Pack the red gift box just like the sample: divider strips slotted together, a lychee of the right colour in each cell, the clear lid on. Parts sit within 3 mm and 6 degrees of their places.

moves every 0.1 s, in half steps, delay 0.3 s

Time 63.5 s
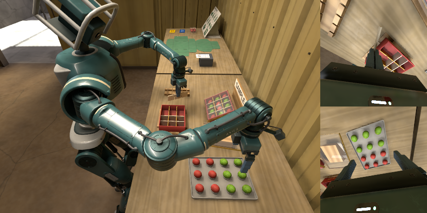C538 R564639356500600500492500400110e495594329 L515657478496600499533500406002e473592537

L478512452501534502500e523498467
L486518469500528500500
L493518483498520501500
L496510495498510501500
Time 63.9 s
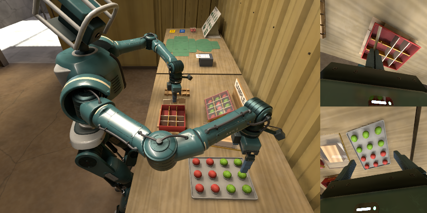C538 R564639356500600500492500400110e495595329 L509658466495600500506501400002e478592531

L500506500500504500500
hold
L500500500
hold
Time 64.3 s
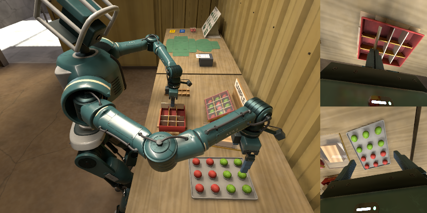C538 R564639356500600500492500400110e495595329 L508661463495600500494500400002e479593529

L500500500501500502500
L502504499
L504506499501500504500
L503506501
L501506502499500503500
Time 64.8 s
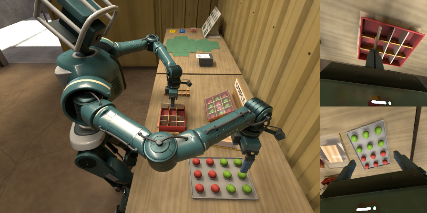C538 R564639356500600500492500400110e495596329 L508662463495600501493500400002e479593529

L501508502
L502510499
L504510499
L504508499
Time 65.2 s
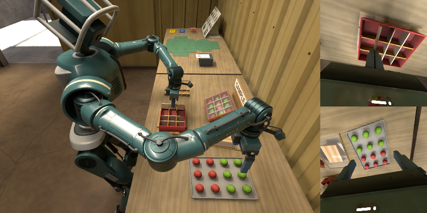C538 R564639356500600500492500400110e495596329 L508663463493600501493500400002e480594528

L502506499501500497500
L500506500501500496500
L500506500
L498504501499500496500
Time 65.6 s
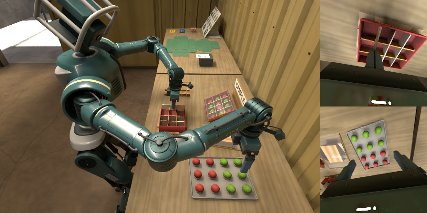C538 R564639356500600500492500400110e495596329 L509665463493600501493500400002e480595528

L498504501499500496500
L498504501501500496500
L498504501501500496500
L499504498499500496500
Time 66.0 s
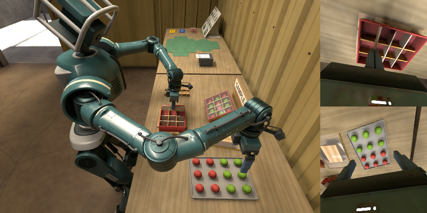C538 R564639356500600500492500400110e495596329 L509666463496600500493500400002e479596529

L500504500499500496500
L498506501
L498510501
L500512500
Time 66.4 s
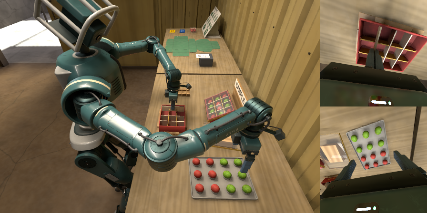C538 R564639356500600500492500400110e495596329 L509667463499600500493500400002e479596529

L500512500
L500512500
L500510500
L500510500
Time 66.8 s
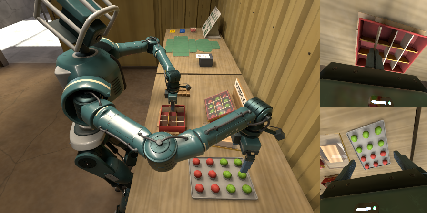C538 R564639356500600500492500400110e495596329 L509669463499600500493500400002e479597529

L500512500
L500512500
L500512500
L500512500
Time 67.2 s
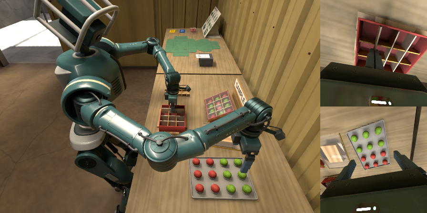C538 R564639356500600500492500400110e495596329 L509671463499600500493500400002e479598529

L500512500
L500510500
L500510500
hold
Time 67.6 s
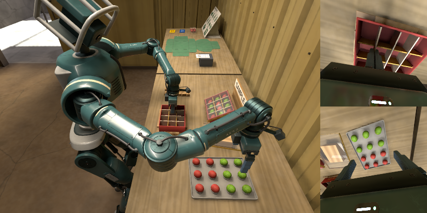C538 R564639356500600500492500400110e495596329 L509674463499600500493500400002e479600529

L500500500
hold
hold
hold
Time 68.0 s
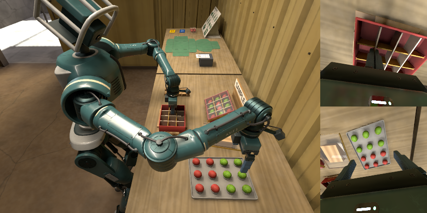C538 R564639356500600500492500400110e495595329 L509675463500600500493500400002e479600528

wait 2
R486508509500500500494 L500500500500500500518
R471518520500500500483 L500496500
R453528532 L500480500
R440536542500500500482 L499460503
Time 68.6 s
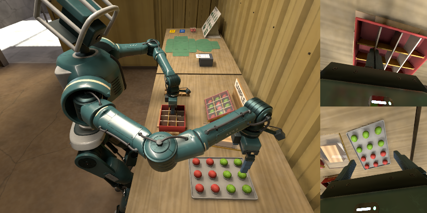C538 R563639357500600500492500400107e494596329 L509675463500600500493500400004e479600529

R431540547 L499436511
R427542549501500502483 L498422526
R428542550 L494430552
R430544550500500500483 L492446578
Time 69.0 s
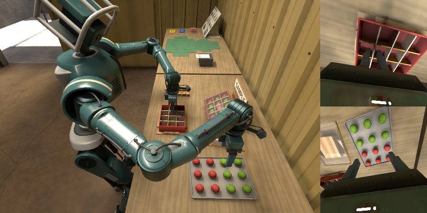C538 R551646365501600500492500400080e489600323 L508667464500600500493500400020e478596530

R437550545 L490464594
R448558535501500502490 L488476599
R467556521501500502500 L488482600
R484544509e498508501 L488482600
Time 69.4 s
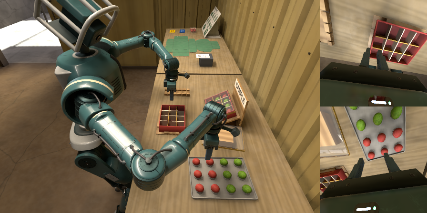C538 R536656375501600500492500400054e486604320 L507654479500600500493500400020e469590543

R495524504 L488482600
L488482600
L489484598500500500500
L490488594e436496529
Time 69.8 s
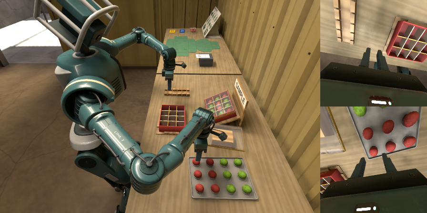C538 R532665378500600500492500400049e485606320 L504650501500600500493500400020e453588555

L491502570e452494520
L495514544e472504511
L499514521e490504503
Le498498501
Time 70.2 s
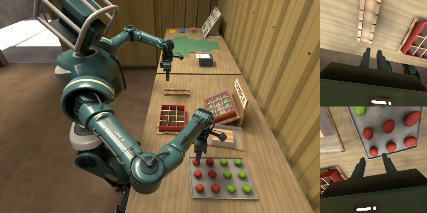C538 R532665379500600500492500400049e485606320 L501648519500600499493499400020e440588562

hold
hold
R498514501
R498526501
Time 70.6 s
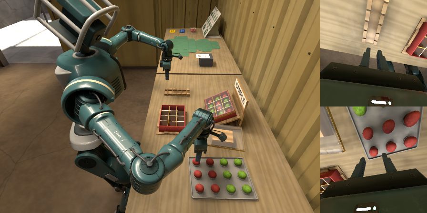C538 R532665378500600500492500400049e485606320 L501650522500600499493499400020e438588562

R498536501
R499538503
R500536500
R500528500
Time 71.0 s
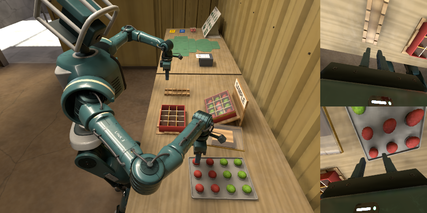C538 R532670379500600500492500400049e485608321 L501650522500600500493500400020e438588562

R500516500
hold
R500500500
R500500500500500500481
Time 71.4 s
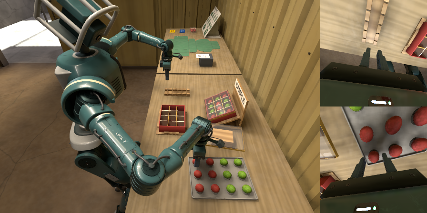C538 R532676379500600500492500400049e485610321 L501650522500600500493500400020e438588562

hold
hold
hold
hold
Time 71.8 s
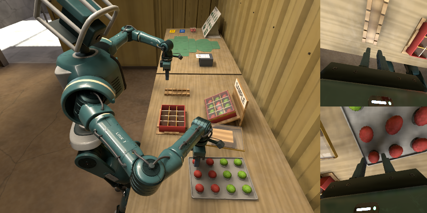C538 R532676379500600500492500400035e485610321 L501650522500600500493500400020e438588562

hold
R500478500
R499456503
R497430511
R492420526
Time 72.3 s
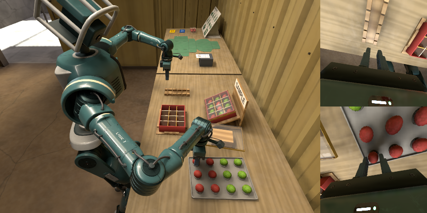C538 R532676379500600500492500400032e485610321 L501650522500600500493500400020e438588562

R481434552
R471458579e537492536
R464482596
R462494598
